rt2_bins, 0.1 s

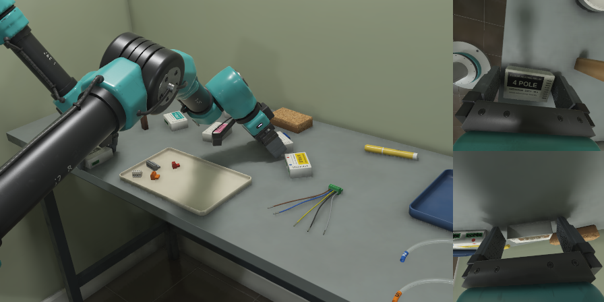R 892 -136 803, 42 -28 -86, 54 84 -1, 94. L 632 230 800, 2 32 -95, 100 -6 0, 94. Camera -93 -788 1405, 69 56 -46, 59 -80 -8

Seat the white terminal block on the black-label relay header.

0 127 128 134 128 128 128 0 128 130 128 116 130 128 1
